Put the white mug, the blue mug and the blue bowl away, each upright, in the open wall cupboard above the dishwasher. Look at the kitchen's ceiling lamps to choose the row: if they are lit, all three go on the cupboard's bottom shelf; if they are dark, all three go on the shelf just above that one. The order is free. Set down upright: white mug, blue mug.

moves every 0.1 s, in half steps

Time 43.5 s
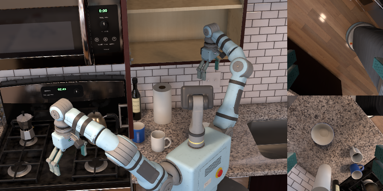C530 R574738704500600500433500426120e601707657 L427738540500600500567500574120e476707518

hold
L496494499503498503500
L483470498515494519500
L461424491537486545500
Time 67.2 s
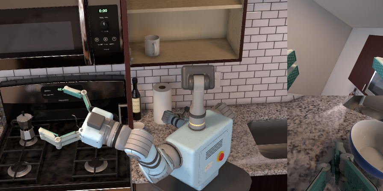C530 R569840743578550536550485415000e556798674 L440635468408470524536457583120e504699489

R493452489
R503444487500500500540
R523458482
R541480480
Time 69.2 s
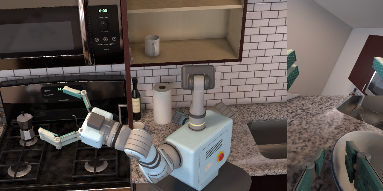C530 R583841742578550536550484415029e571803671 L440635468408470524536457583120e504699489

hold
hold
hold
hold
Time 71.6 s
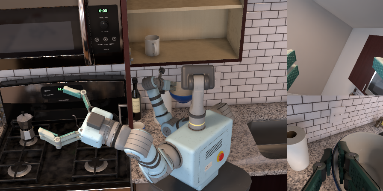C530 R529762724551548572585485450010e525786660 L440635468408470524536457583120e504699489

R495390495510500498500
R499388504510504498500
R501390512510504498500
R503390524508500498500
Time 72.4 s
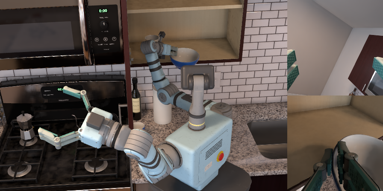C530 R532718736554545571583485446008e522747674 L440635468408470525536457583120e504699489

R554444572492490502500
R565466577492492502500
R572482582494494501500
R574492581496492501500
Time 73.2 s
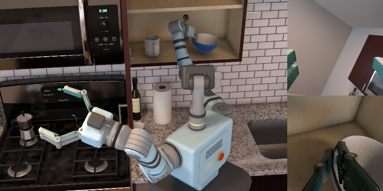C530 R563714771547551572587484454007e548729690 L440635468408470525536457583120e504699489

R559516558501494498500
R542510548
R527508537
R511516522
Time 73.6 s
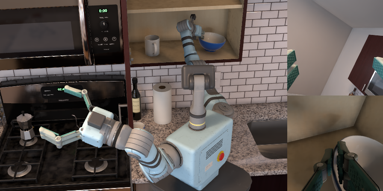C530 R572717781546551573588484456007e556724692 L441635469408470525536457583120e504699489

R503526512
R501526504
R503526503
hold
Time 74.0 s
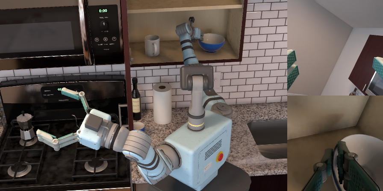C530 R570721782546548574588481457008e556730693 L439635467408471524536456583120e504699489

R510516506
hold
hold
R505500503500500500500
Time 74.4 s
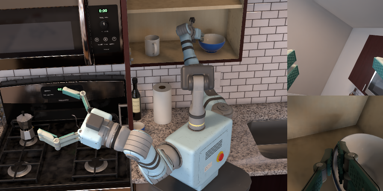C530 R571721782546549574588482456008e556730693 L440635467408470524536457583120e504699489

hold
hold
hold
R500502500
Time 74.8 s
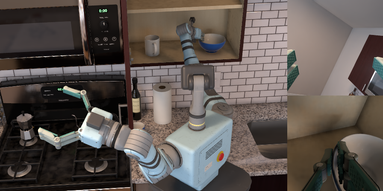C530 R572721782547549574588482456008e556729693 L440635468408470525536457583120e504699489

R502498500500500500500
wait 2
R500500500
hold
R500498500
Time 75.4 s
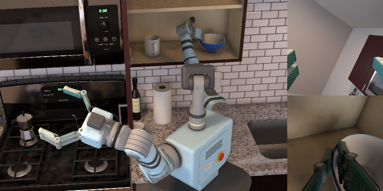C530 R572721782547548574588481456008e556729693 L440635468408470524536457583120e504699489

hold
hold
hold
R500500500500500500528
hold
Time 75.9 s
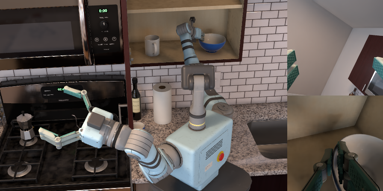C530 R572721782547549574588482456008e556729693 L440635468408470524536457583120e504699489

hold
hold
hold
hold
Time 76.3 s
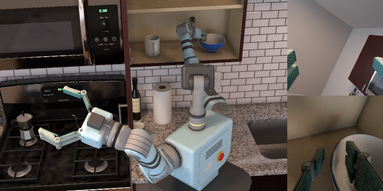C530 R572721782547549574588482456036e556729693 L440635468408470524536457583120e504699489

R497496495499500502500
R488482484499500504500
R476466469
R466456450500500502500
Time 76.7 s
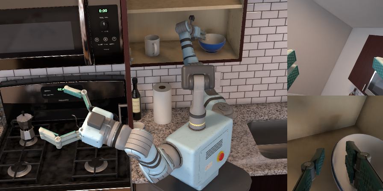C530 R569717779546550574588483456036e554728692 L440635468408470524536457583120e504699489

R453456437502502501500
R440472428505504503500
R432490421507508504500
R434506421508508506500
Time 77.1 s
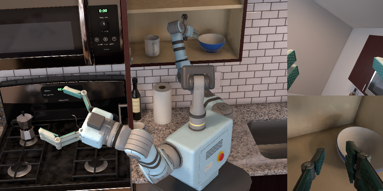C530 R557710763546547575588488454036e544733689 L440635468408470524536457583120e504699489

R434516417510506508515
R438524418510506508500
R440532419508504508530
R441538423508502508500
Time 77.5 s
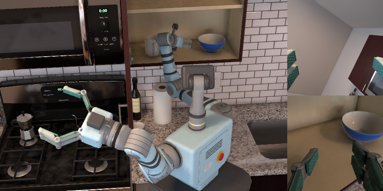C530 R543715745544543579588498452067e531746683 L440635468408470524536457583120e504699489

R439544424507498511516
R440554426505494511500
R444560435502492508523
R446572443499490506500
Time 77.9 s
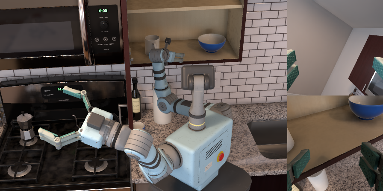C530 R529725729536541584590507457090e520760670 L440635468408470524536457583120e504699489

R448584454497490507525
R453594476497490505500
R458600497496488501500
R464602512496488499500
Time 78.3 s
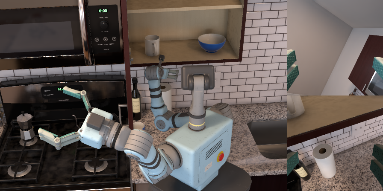C530 R519745723527542587593510466115e518777657 L440635468408470524536457583120e504699489

R468604522496490499500
R469600528496490499500
R467600528498488499500
R461598527498488499500
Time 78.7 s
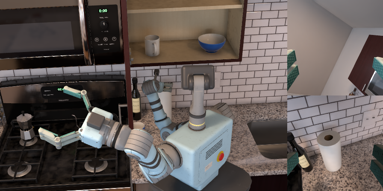C530 R512767728521543588596508473115e525791653 L440635468408470525536457583120e504699489

R456594524496488499500
R452594521495488497500
R447594518497488497500
R446592515498488499500
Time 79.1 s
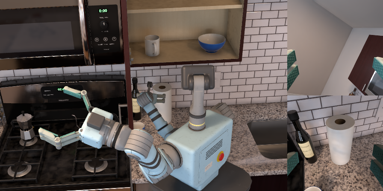C530 R501787734517544588598505479115e529796651 L440635468408470525536457583120e504699489

R445594509496486499500
R446592504496486499500
R449590500498486499500
R455582494498486499500
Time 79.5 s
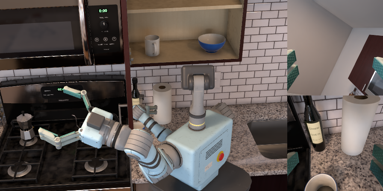C530 R490807735511546588599503486115e530798649 L440635468408470525536457583120e504699489

R461574491498486500500
R469564489498488500500
R477550489498490500500
R488526494
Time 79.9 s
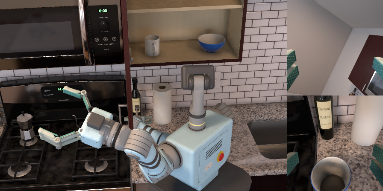C530 R483822733505546588600502494115e529798647 L440635468408470525536457583120e504699489

R496508499
hold
R500500500498498500500
hold
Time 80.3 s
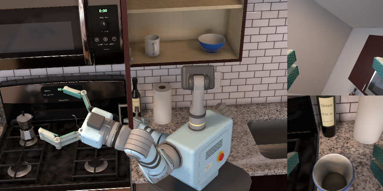C530 R482823733503547588600502495115e530799647 L440635468408470524536457583120e504699489

hold
R497522503494498499500
R493548504487498499500
R495560503483498498500
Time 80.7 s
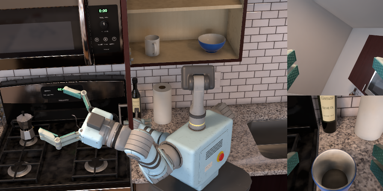C530 R482828733503551586600501496115e529797649 L440635468408470525536457583120e504699489

R499564502481498498500
R500554500480498501500
R500540498480498501500
R500526498484498500500
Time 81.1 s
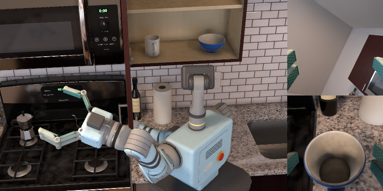C530 R481840733503562578600500497115e528794654 L440635468408470525536457583120e504699489

R500516500486500501500
R500510500488500501500
R500508500492500500500
R500504500494500501500
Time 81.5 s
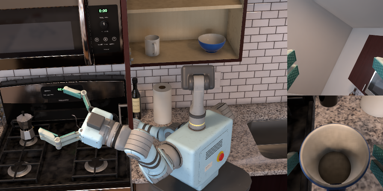C530 R482842733503569573600500496115e528791657 L440635468408470525536457583120e504699489

hold
R500500500
R500500500500500500460
R500500500500500500460
R500500500500500500460
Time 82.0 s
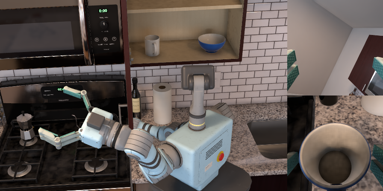C530 R481843733502569572600500497115e528791657 L440635468408470524536457583120e504699489

hold
hold
R500500500500500500460
R500500500500500500460
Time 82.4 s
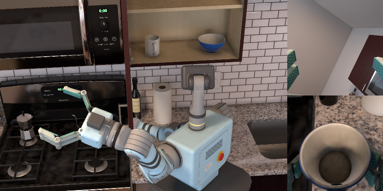C530 R481843733502569572600500497076e528791657 L440635468408470524536457583120e504699489

R500500500500500500460
R500500500500500500490
R500500500500500500490
R500500500500500500490
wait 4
R502476500
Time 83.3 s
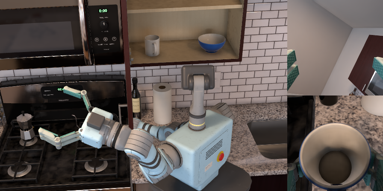C530 R481843733502569572600500497076e528791657 L440635468408470524536457583120e504699489

R504450499
R509432496
R519420492502504500500
R529410485502506500500
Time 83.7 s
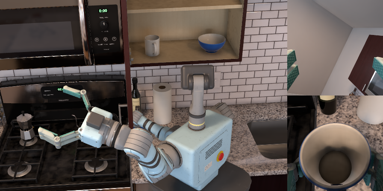C530 R483829732502570571600501496076e530795654 L440635468408470524536457583120e504699489

R536408479501508498500
R544406476501508498500
R548410475501508498500
R551410472501508498500
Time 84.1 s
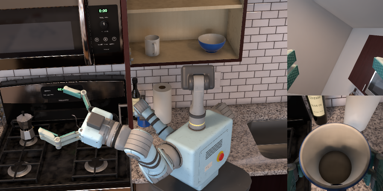C530 R492809726504570572600501493076e531798651 L440635468408470524536457583120e504699489

R550416470501510498500
R548412468501510498500
R546408469504510499500
R538402471508510498500
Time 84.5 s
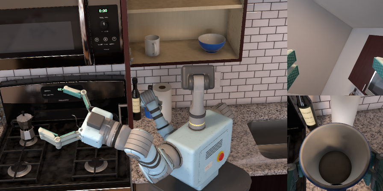C530 R503790719508569572599501488076e527795650 L440635468408470524536457583120e504699489

R531400474512510497500
R524396480514512499500
R520394487516514500500
R517394492516512500500
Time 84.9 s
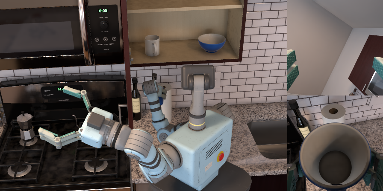C530 R508768715514561578598502480076e519786648 L440635468408470524536457583120e504699489

R518394496516512500500
R519390502518512500500
R518388506518512500500
R518392514516512498500
